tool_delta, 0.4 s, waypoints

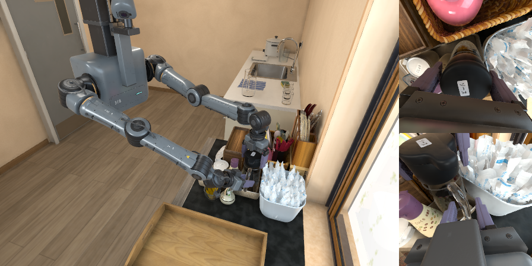R 222 745 771, 76 47 45, 53 -6 -84, 41. L 254 682 842, 0 100 0, 67 0 -75, 94. Base. Camera 877, 1 54 84, 100 -1 0

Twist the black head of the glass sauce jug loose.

R499500500499500500460 L499500501500500500460 B500500500
